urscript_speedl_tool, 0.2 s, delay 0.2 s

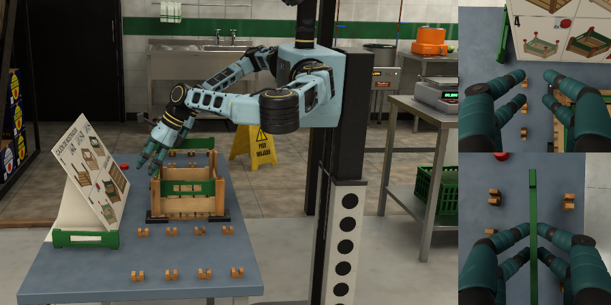R -214 583 1960, -49 86 -9, -18 0 98, 1, tips 19 -10 128, 19 8 128, -19 8 129, -19 -9 129. L -219 464 1327, -50 86 -6, -11 1 99, 21, tips 19 18 131, 19 -19 131, -19 -19 131, -19 18 131. Base. Camera 665, 1 30 95, 100 -2 0

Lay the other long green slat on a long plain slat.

speedl(in_tool([0.000, 0.001, -0.003, 0.00, 0.00, 0.00]), a=5) # right
rq_move(255) # right
set_thumb([0.000, 0.000, 0.000]) # right
set_index([0.000, 0.000, 0.000]) # right
set_middle([0.000, 0.000, 0.000]) # right
set_ring([0.000, 0.000, 0.000]) # right
speedl(in_tool([0.000, 0.000, 0.000, 0.00, 0.00, 0.00]), a=5) # left
rq_move(208) # left
set_thumb([0.000, 0.000, 0.000]) # left
set_index([0.000, 0.000, 0.000]) # left
set_middle([0.000, 0.000, 0.000]) # left
set_ring([0.000, 0.000, 0.000]) # left
set_base([0.000, 0.000, 0.00])
